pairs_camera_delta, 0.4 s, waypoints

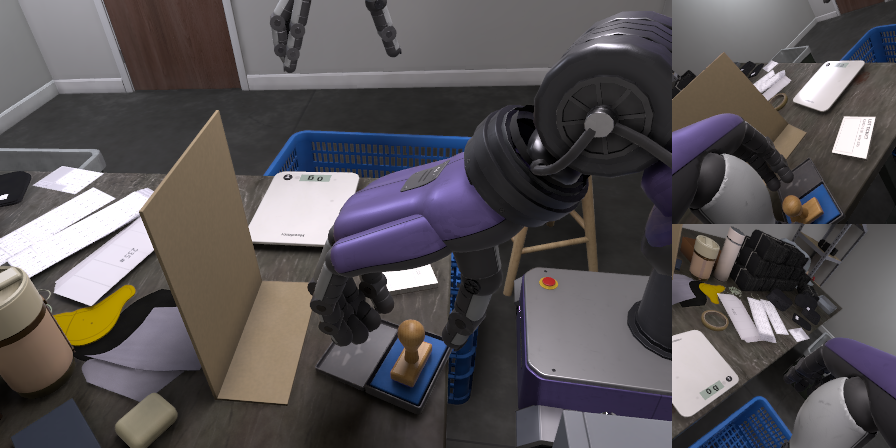R 9 -328 992, 10 79 60, -99 14 -2, 168, tips 26 -19 216, 37 182 218, 7 183 219, -22 184 213, -49 181 180. L 88 103 590, 9 79 60, 86 25 -45, 67, tips 26 -33 218, 37 -125 219, 7 -128 219, -22 -128 213, -48 -130 191. Camera 546, -10 -79 -60

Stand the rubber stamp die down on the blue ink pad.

R: position x=+0 y=+0 z=+0 thumb thumb_x=+0 thumb_y=+0 thumb_z=+0 middle middle_x=+0 middle_y=+0 middle_z=+0 ring ring_x=+0 ring_y=+0 ring_z=+0 | L: position x=+11 y=-46 z=-47 rotation rx=-0.1 ry=+0.2 rz=-0.2 grip=+13 thumb thumb_x=+1 thumb_y=+4 thumb_z=+0 index index_x=+0 index_y=-10 index_z=+0 middle middle_x=+0 middle_y=-7 middle_z=+0 ring ring_x=+0 ring_y=-9 ring_z=+0 little little_x=+0 little_y=-9 little_z=+0
